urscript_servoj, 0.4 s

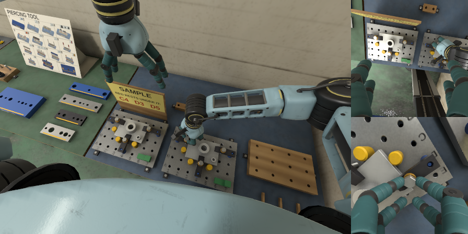R joints 80 20 -110 108 -106 71 -133, 351 -18 79, 0 0 -100, 71 71 0, 14, tips 19 -14 131, 19 16 132, -19 12 131, -19 -12 131. L joints 116 48 -87 119 116 -101 164, 363 143 396, 0 0 -100, 0 -100 0, 112, tips 19 66 131, 19 -66 131, -19 -66 131, -19 66 131. Torso joints 830. Base. Camera 119 11 653, 48 7 -87, 15 -99 0
servoj([1.4036, 0.3465, -1.9149, 1.8785, -1.8555, 1.2479, -2.3183]) # right
rq_move(222) # right
set_thumb([0.019, -0.014, 0.131]) # right
set_index([0.019, 0.016, 0.132]) # right
set_middle([-0.019, 0.012, 0.131]) # right
set_ring([-0.019, -0.012, 0.131]) # right
servoj([2.0206, 0.8388, -1.5153, 2.0794, 2.0294, -1.7546, 2.8643]) # left
rq_move(0) # left
set_thumb([0.019, 0.066, 0.131]) # left
set_index([0.019, -0.066, 0.131]) # left
set_middle([-0.019, -0.066, 0.131]) # left
set_ring([-0.019, 0.066, 0.131]) # left
set_torso([0.830])
set_base([0.000, 0.000, 0.0000])

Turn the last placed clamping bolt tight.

servoj([1.3791, 0.3642, -1.8938, 1.8967, -1.8763, 1.2701, -2.0198]) # right
rq_move(255) # right
set_thumb([0.019, 0.006, 0.122]) # right
set_index([0.019, -0.012, 0.117]) # right
set_middle([-0.019, -0.010, 0.119]) # right
set_ring([-0.019, 0.011, 0.119]) # right
set_base([0.000, 0.000, 0.0001])
